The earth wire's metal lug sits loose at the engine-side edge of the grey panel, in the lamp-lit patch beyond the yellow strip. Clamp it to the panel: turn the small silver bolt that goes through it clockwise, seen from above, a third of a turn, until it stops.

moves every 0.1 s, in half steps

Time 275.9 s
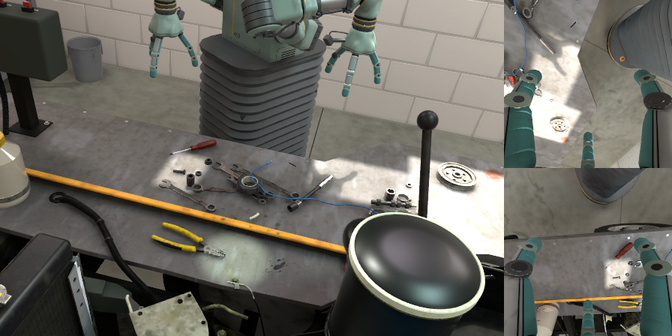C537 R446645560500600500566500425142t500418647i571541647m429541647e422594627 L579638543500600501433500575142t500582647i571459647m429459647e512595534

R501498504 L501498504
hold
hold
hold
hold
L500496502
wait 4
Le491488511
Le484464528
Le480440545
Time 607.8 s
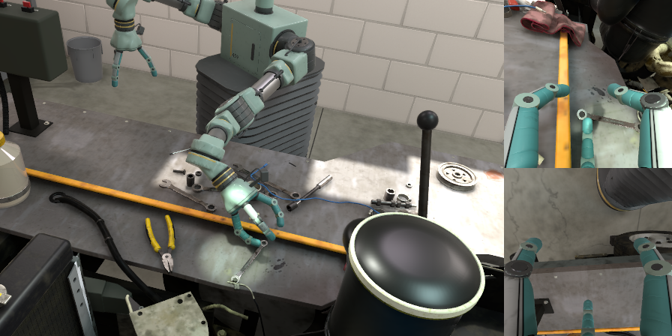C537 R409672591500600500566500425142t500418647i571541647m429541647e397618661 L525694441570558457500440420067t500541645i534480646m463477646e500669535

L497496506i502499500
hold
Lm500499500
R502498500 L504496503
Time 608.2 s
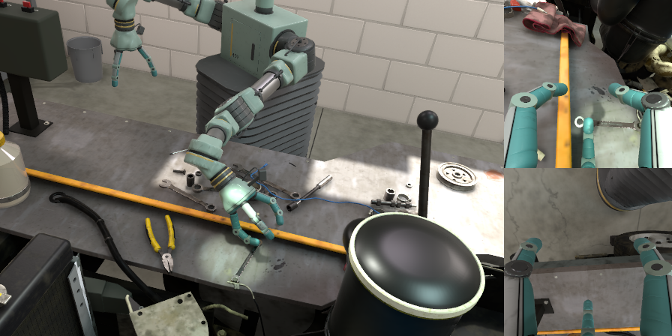C537 R409672591500600500566500425142t500418647i571541647m429541647e397618661 L524694441570557457500439420069t500543645i537478646m463479645e499669535

hold
L504496503
hold
L499494506500498498500
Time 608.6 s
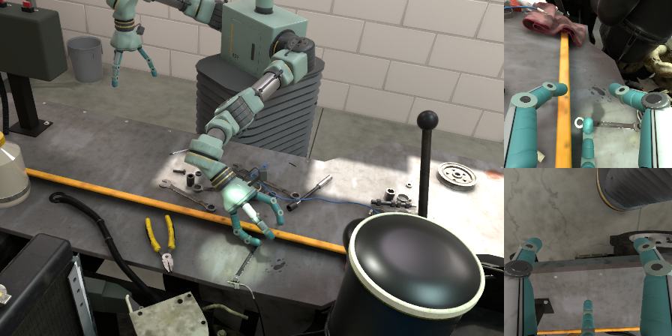C537 R409672591500600500566500425142t500418647i571541647m429541647e397618661 L524694441570557457500439420070t500543645i537478646m463479645e499669535

L495490511498496498500
L490490515498492500500
R501498504 L487492522501488506500
L487496524503486508500
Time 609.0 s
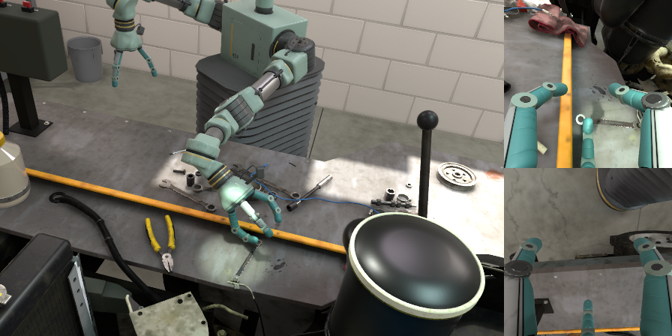C537 R409672591500600500566500425142t500418647i571541647m429541647e397618661 L523693443572556459503439421070t500543645i537478646m463479645e499668535

L489500526505484509500
L493506523505486509500
L497510521503488510500
L500512514
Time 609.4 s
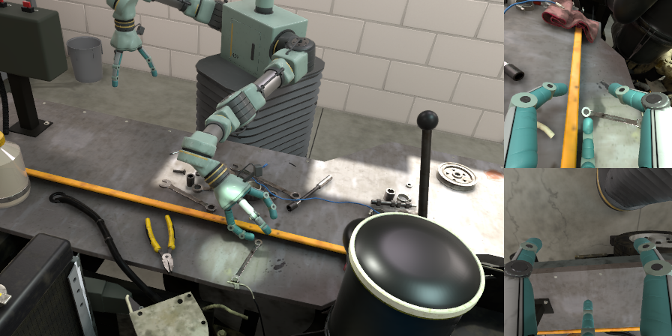C537 R409672591500600500566500425142t500418647i571541647m429541647e397618661 L521694446572561466512441420070t500543645i537478646m463479645e501664533

L503512510
hold
hold
L503498506
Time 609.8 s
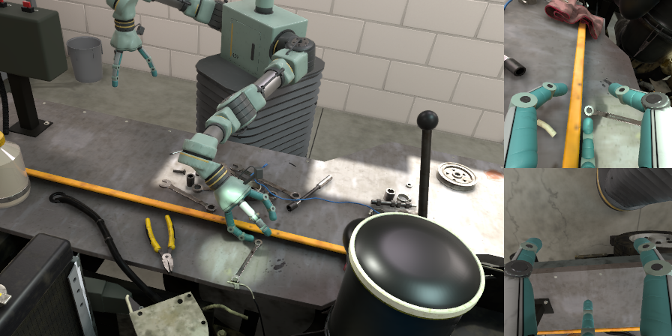C537 R409672591500600500566500425142t500418647i571541647m429541647e397618661 L521696447571562468515442420070t500543645i537478646m463479645e501665533

hold
hold
L503498506502500500500
L505496507502498500500
L509496507
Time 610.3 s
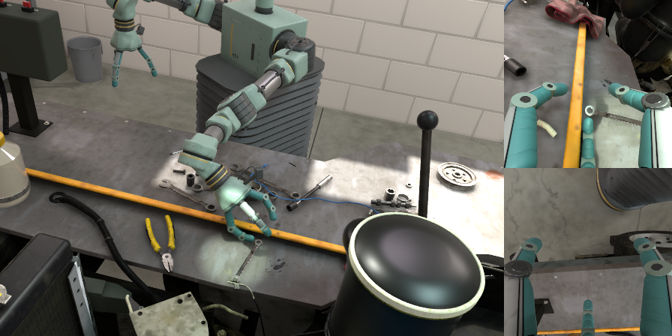C537 R409672591500600500566500425142t500418647i571541647m429541647e397618661 L522696447572562469515443420070t500543645i537478646m463479645e501665533

L511496505
L514498502
L518498500498502500500
L522498497
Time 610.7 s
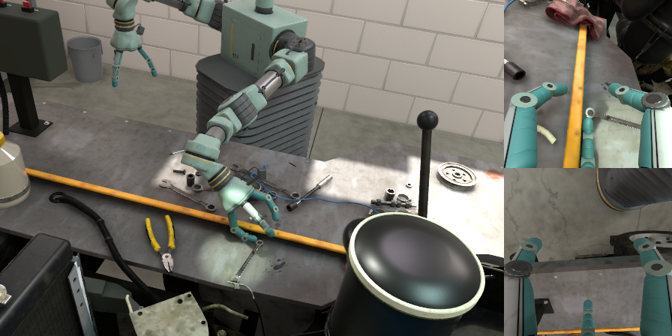C537 R409672591500600500566500425142t500418647i571541647m429541647e397618661 L524696446572562469515442420070t500543645i537478646m463479645e502665532

L522498497498504500500
L522496495498504500500
L522496495498506500500
L520496495496504499500m499500501
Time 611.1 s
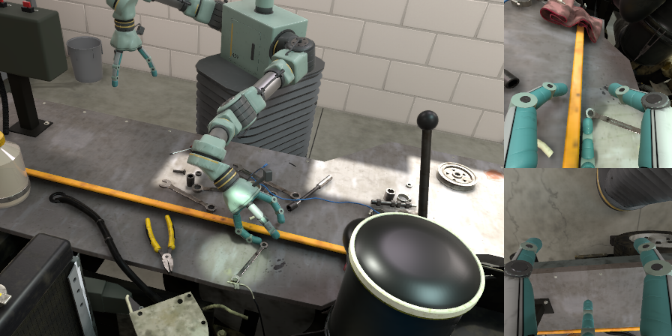C537 R409672591500600500566500425142t500418647i571541647m429541647e397618661 L527696445570563466513442420070t500543645i537478646m463478645e501667533

L520498495495504495500
L522498495495502493500
L524498495497502490500
L525500493
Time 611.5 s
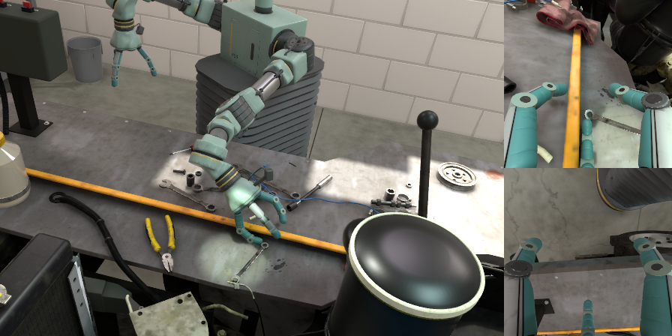C537 R409672592500600500566500425142t500418647i571541647m429541647e397618661 L527695444571561463510440420072t500543645i537478646m461475645e500669534

L523500493497500492500m501505501
L526502495m502506501
L526504495m503507501
L526504495m504509501
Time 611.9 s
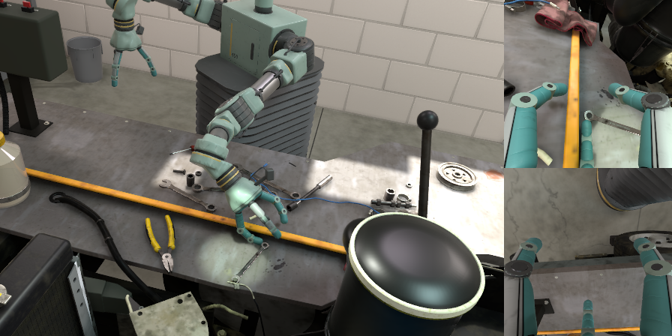C537 R409672592500600500566500425142t500418647i571541647m429541647e397618661 L528695444570561463509440420073t500543645i537478646m460474645e500670534

Lm505510501
hold
R504496499 L522504495m506511501
Lm507512501
Lm507513501
L526502495497496490500m507514501
L531500492496496488500m507514501
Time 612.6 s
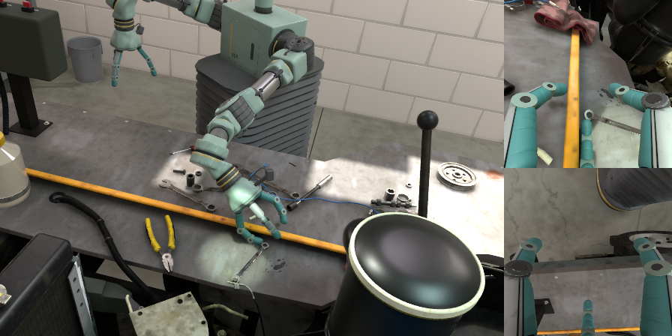C537 R409672592500600500566500425142t500418647i571541647m429541647e397618661 L527695444570561463509441420072t500543645i537478646m461475645e500670534

L535500489494496485500m508515501
L539500487494496483500m508516501
L540500485492496483500m509517500
L542500484492496483500m509519500
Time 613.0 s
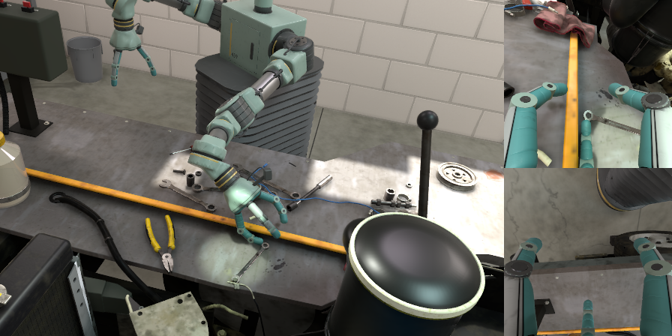C537 R408672592500600500566500425142t500418647i571541647m429541647e397618661 L527695444572558462506440420074t500543645i537478646m460472646e501670534

Lm510520500
L545502486m511521499
Lm512523499
L545504488492492487500m513524499
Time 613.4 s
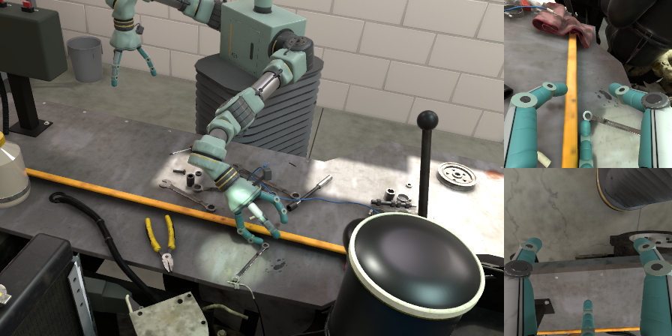C537 R408672592500600500566500425142t500418647i571541647m429541647e397618660 L527695443572558461505440420074t500543645i537478646m460471645e501670534

Lm513525499
R505498495 L545502488m514526498
Lm515527498
R506498497 L543502488m515528497
L549502485492492485500m516529497
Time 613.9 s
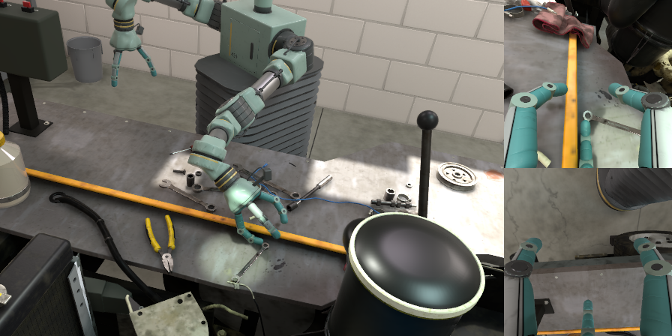C537 R409672592500600500566500425142t500418647i571541647m429541647e398618660 L527695443572558461505440420074t500543645i537478646m460472645e501670534

L581498473486492474500m516530497
L619494458483492462500m516531496
L658492445478490453500m518532496
L510506497500500502500t500502501i502499501m520538498
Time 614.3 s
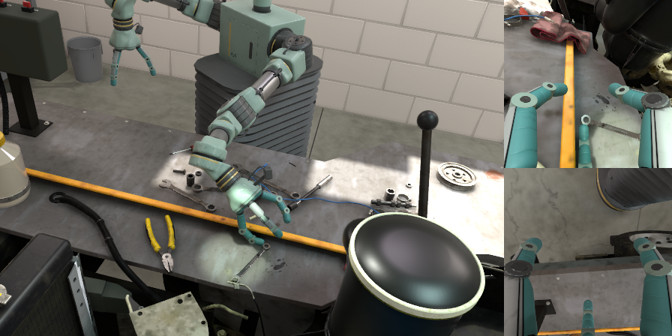C537 R407672594501600499566499425142t500418647i571541647m429541647e397618661 L530692441574553459500438421081t500543645i537478646m453464642e503670532

R514496486 L494512501503500506500m525544499
R514496486 L488512504m526544498
L510496499m517535494
L514486500m513533494
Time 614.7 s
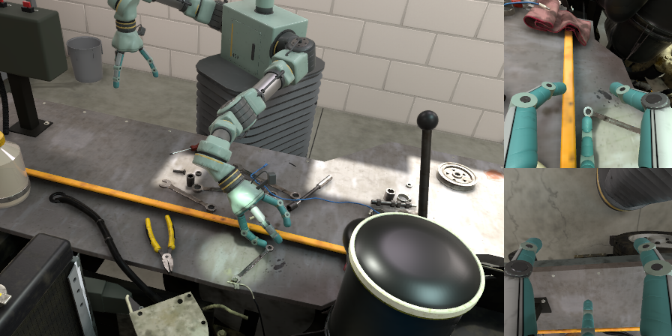C537 R410672590500600500567500426142t500418647i571541647m429541647e398618659 L529696442569561461504443418072t500545646i539477647m465477647e501669534

R495498509 L514488496490494487500m512532493
R502498502 Lm510529493
L519494491m507524493
L516500498t500499500i499501500m499492501
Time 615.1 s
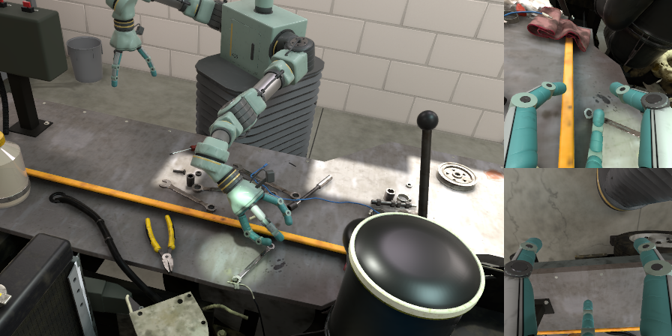C537 R409672591500600500566500425142t500418647i571541647m429541647e397618661 L530694441573556460502440420062t500545646i539477647m474507642e502669533

R502498502 L504496503t500498499i497502498m491478502
R499498506 L505494505i498501499m489477502
L506494503m491484501
L510496501m495490501
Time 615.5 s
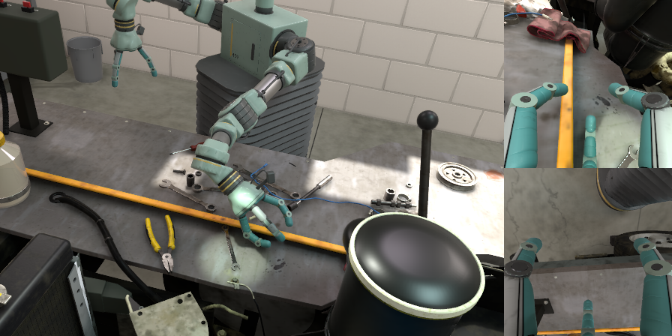C537 R409672592500600500566500425142t500418647i571541647m429541647e397619661 L530694441573555460502440420067t500543646i537479645m465484645e502670533

L512496500
L510496501
L506496503
R500498502
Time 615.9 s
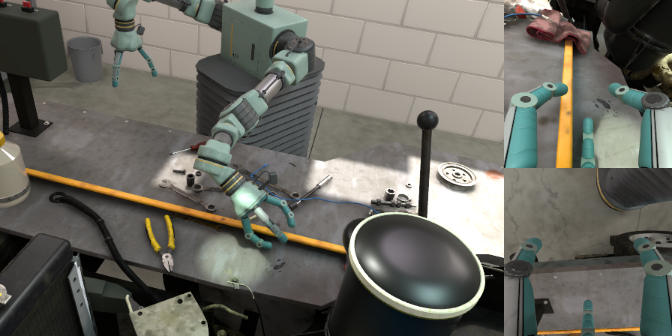C537 R409672591500600500566500425142t500418647i571541647m429541647e397618661 L532694440573555460502440420070t500543646i537479645m463479645e503670533

hold
hold
L501482504500504502500
L498470502503508504500
L494458501507518507500
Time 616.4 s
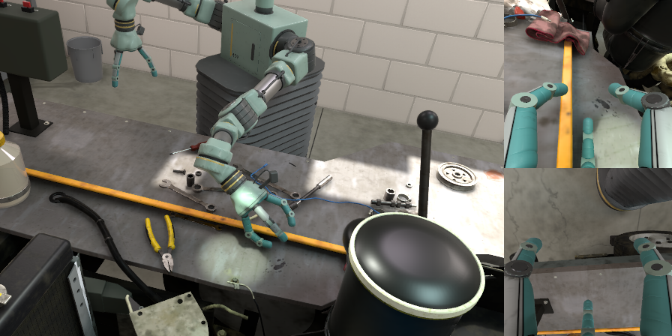C537 R409672591500600500566500425142t500418647i571541647m429541647e397618661 L532693440572556459501440420070t500543646i537479645m463478645e502670533

L490458499511528511500
L486460498516534512500
L481464494516538512500
L477470491518540512500
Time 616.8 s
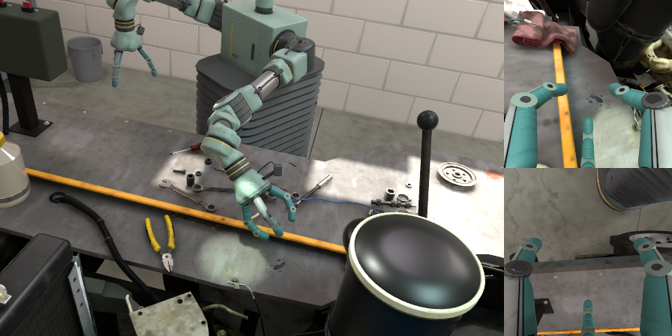C537 R409672591500600500566500425142t500418647i571541647m429541647e397618661 L529687439561563452491446416070t500543646i537479645m463478645e497666536

L474474489516540512500
L472478488518540514500
L470482488516538514500
L470484486518538514500
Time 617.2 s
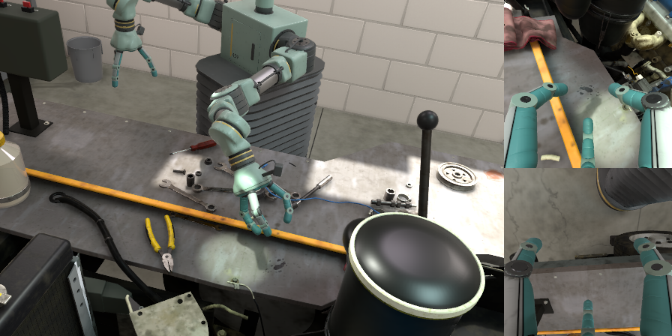C537 R409672591500600500566500425142t500418647i571541647m429541647e397618661 L524684436544572447475453415070t500543645i537479645m463478645e496659536

L468488486518540514500
L470490484518540514500
L470492486516540514500
L472494486516538514500
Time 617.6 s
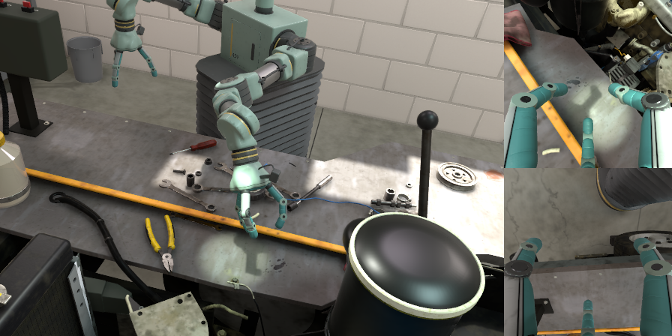C537 R409672591500600500566500425142t500418647i571541647m429541647e397618661 L519683434529580447461459417070t500543645i537479645m463478645e499652533

L472494488514534512500
L476494489511524509500
L479496493507514505500
L488498498
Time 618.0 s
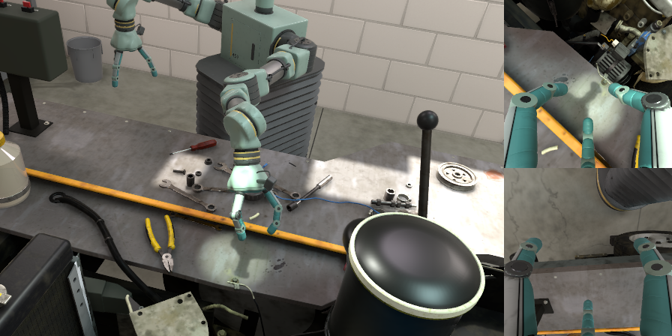C537 R409672591500600500566500425142t500418647i571541647m429541647e397618661 L513683431514586450449463422070t500543645i537479645m463478645e504646530

L494498501500502502500
hold
hold
hold
hold
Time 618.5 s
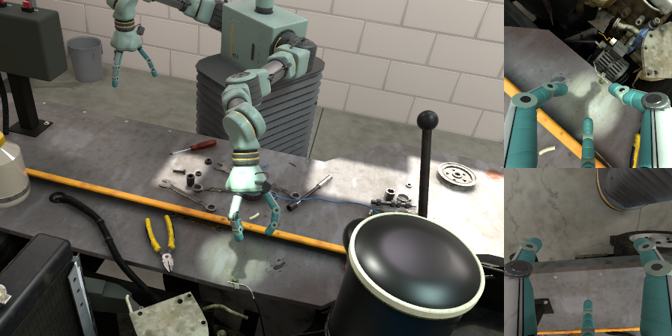C537 R409672591500600500566500425142t500418647i571541647m429541647e397618661 L513683430513586450449463423070t500543645i537479645m463478645e505646529

hold
L499494504
hold
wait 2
L500496514504500501500t500504501i504498501m496498501
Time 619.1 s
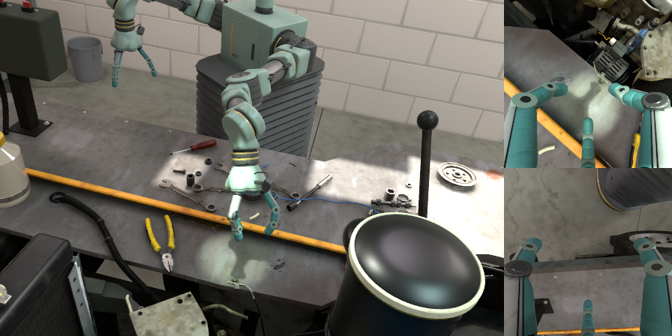C537 R409672591500600500566500425142t500418647i571541647m429541647e397618661 L512683430513586450449463423070t500543646i537479646m463478646e505646529

L495496525510498503500t500513501i512494501m489494501
L493496539519498504500t500520501i518490501m482490501
L490496548523496503500t500523500i522487500m478487500
L487498556527496505500t500527500i523487500m477487500
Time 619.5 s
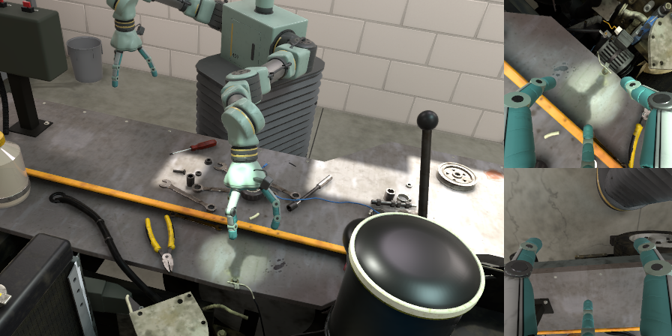C537 R409672591500600500566500425142t500418647i571541647m429541647e397618661 L511683436512591459450470419116t500566647i557467647m443467647e505644529

L486498562531496506500t500518501i516490500m484490500
L485500567533496506500t500509500i510494499m490494499
L487500568535496505500t500505499
L487502568535496505500
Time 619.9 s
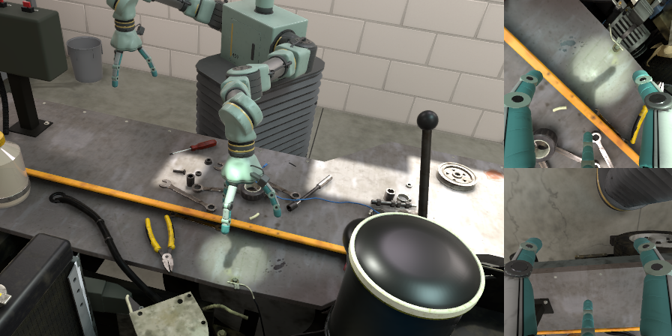C537 R409672591500600500566500425142t500418647i571541647m429541647e397618661 L509684445510596475453482414142t500580647i570460647m430459647e505641530

L487502568535494507500t500502499
L485504569535494507500
L485506569535494505500
L486508564533496506500
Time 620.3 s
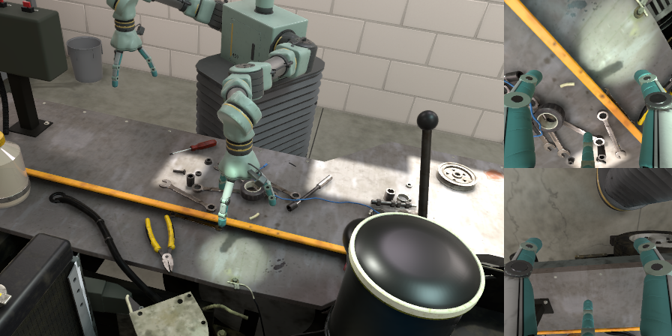C537 R409672591500600500566500425142t500418647i571541647m429541647e397618661 L506685458507600497456500410142t500582646i570459646m429459646e506640529

L488510560531496506500
L491510552527496506500
L492512545525496505500
L493512537521498503500
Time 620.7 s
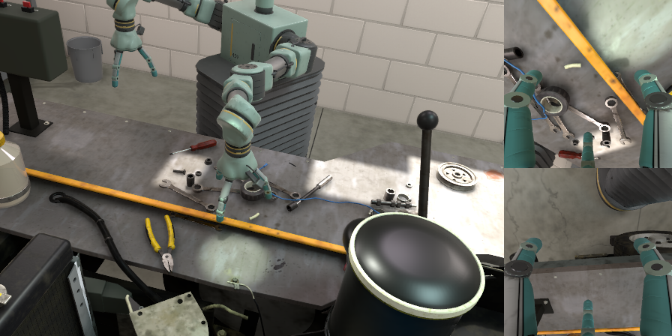C537 R409672591500600500566500425142t500418647i571541647m429541647e397618661 L504688466503599513458513410142t500582646i570459646m429459646e507640529

L494512531516498502500
L497512525510498503500
L499512520506498501500
L500512516
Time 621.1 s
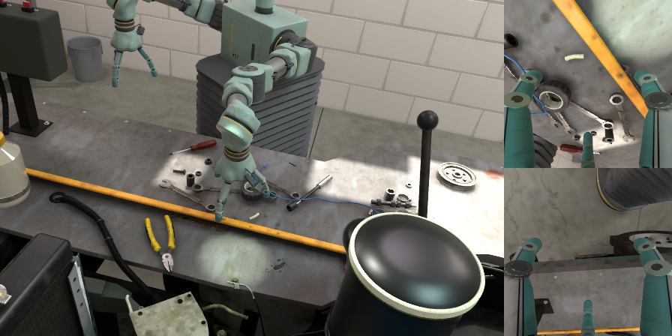C537 R409672591500600500566500425142t500418647i571541647m429541647e397618661 L503690469502598519459518411142t500582646i570459646m429459646e507641528

L500510512
hold
hold
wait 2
L501506504
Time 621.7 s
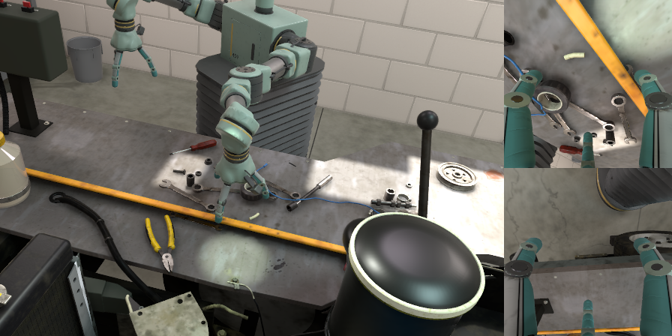C537 R409672591500600500566500425142t500418647i571541647m429541647e397618661 L503692470502598519459518411142t500582646i570459646m429459646e506642529

L501516504
L501524504502500500500
L501524504
L503522504
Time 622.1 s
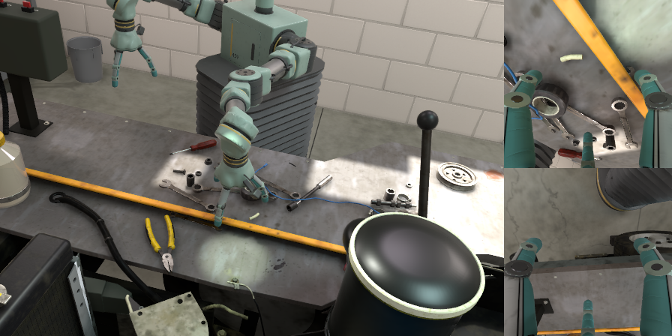C537 R409672591500600500566500425142t500418647i571541647m429541647e397618661 L503695470502598520459519411142t500582646i570459646m429459646e506644529

L501518504
L501514506502500500500
L501510506
hold
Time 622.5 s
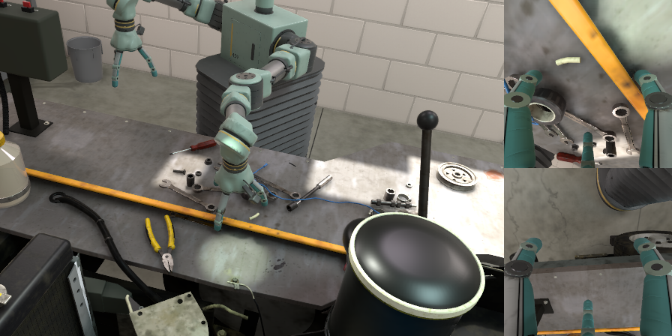C537 R409672591500600500566500425142t500418647i571541647m429541647e397618661 L503698470503598521459520411142t500582646i570459646m429459646e507646528

hold
L500498502
L500498500
L502498498498500500500
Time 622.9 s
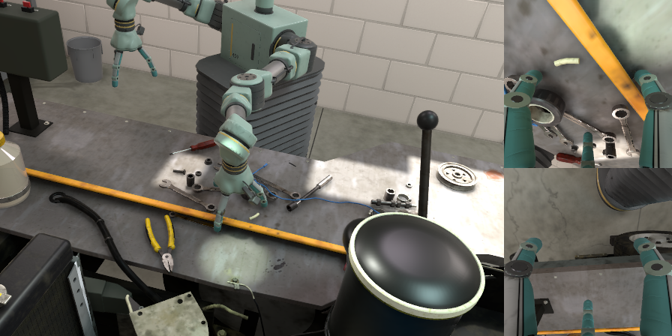C537 R409672591500600500566500425142t500418647i571541647m429541647e397618661 L502699470503598521459520411142t500582646i570459646m429459646e508647528

L502498498
L500498498
L499498496t500500501
L499498496
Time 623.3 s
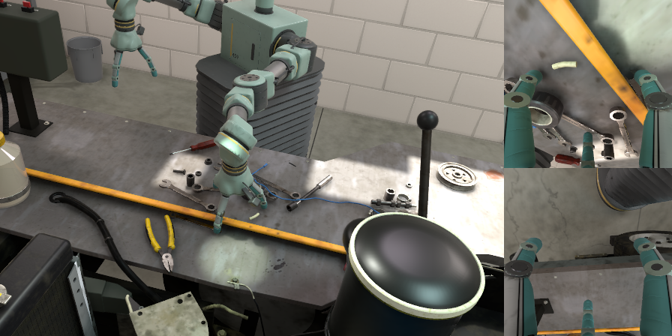C537 R409672591500600500566500425142t500418647i571541647m429541647e397618661 L502699469502598520459519411142t500582646i570459646m429459646e510646527

L502498498498500500500
Lt500499500
L503498504
hold
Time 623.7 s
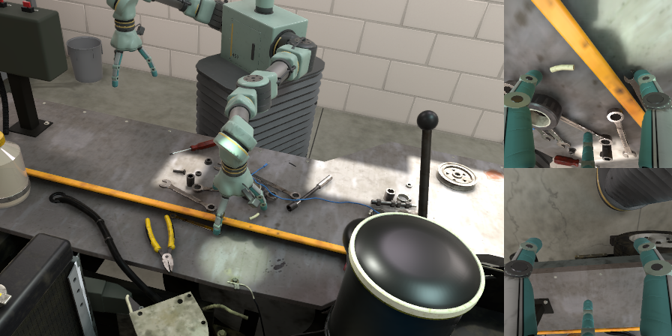C537 R409672591500600500566500425142t500418647i571541647m429541647e397618661 L502699467502598519459519411142t500582647i570459646m429459646e512646526

hold
hold
hold
hold
L503498510
